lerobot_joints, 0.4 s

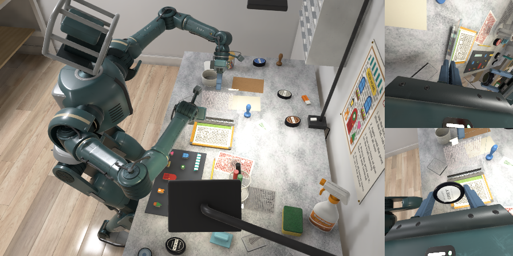R joints 98 33 -90 110 -69 49 -18, 404 52 169, -1 71 -71, 100 1 -1, 69. L joints 112 63 -110 94 -51 73 25, 473 259 140, 1 -54 -84, 1 -84 54, 4. Torso joints 271. Base. Camera 590 -864 1086, -14 67 -73, 98 19 -2
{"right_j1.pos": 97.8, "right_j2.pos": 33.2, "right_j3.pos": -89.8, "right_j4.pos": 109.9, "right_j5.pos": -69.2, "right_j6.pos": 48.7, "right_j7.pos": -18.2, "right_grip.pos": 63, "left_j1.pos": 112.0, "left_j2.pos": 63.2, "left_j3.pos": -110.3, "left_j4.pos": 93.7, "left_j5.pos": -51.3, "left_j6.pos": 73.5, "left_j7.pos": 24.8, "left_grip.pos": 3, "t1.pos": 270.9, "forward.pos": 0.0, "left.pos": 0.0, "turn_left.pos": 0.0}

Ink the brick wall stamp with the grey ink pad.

{"right_j1.pos": 96.6, "right_j2.pos": 50.2, "right_j3.pos": -84.8, "right_j4.pos": 115.2, "right_j5.pos": -60.8, "right_j6.pos": 57.5, "right_j7.pos": -29.7, "right_grip.pos": 56, "left_j1.pos": 120.0, "left_j2.pos": 50.9, "left_j3.pos": -113.8, "left_j4.pos": 97.2, "left_j5.pos": -60.3, "left_j6.pos": 77.4, "left_j7.pos": 41.5, "left_grip.pos": 0, "t1.pos": 271.0, "forward.pos": 0.0, "left.pos": 0.1, "turn_left.pos": 0.0}
